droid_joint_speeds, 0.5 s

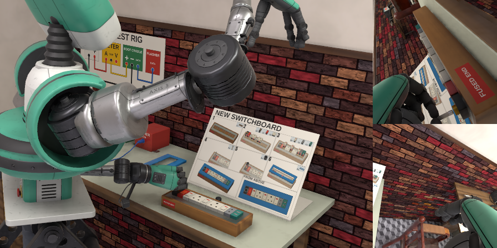R joints 122 37 -70 86 -97 105 -133, 475 -148 607, 0 0 -100, 100 0 0, 96, tips 15 -12 123, 21 106 124, 4 106 125, -13 107 122, -28 104 102. L joints -28 12 -8 120 -39 -15 -34, 429 236 86, 78 57 -26, -59 81 1, 0, tips 18 -37 107, 19 -52 109, 7 -44 67, -10 -41 60, -22 -41 55. Torso joints 355. Base. Camera -129 -1068 744, 38 87 -31, 92 -38 6

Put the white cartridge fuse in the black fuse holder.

[0.00, 0.00, 0.00, 0.00, 0.00, 0.00, 0.00, 0.00, 0.000, 0.000, 0.000, 0.000, 0.000, 0.000, 0.000, 0.000, 0.000, 0.000, 0.000, 0.000, 0.000, 0.000, 0.000, 0.00, -0.02, 0.01, -0.02, -0.01, 0.02, 0.00, 1.00, 0.000, 0.000, 0.000, 0.000, 0.000, 0.000, 0.000, 0.000, 0.000, 0.000, 0.000, 0.000, 0.000, 0.000, 0.000, 0.000, 0.000, 0.000, 0.000]
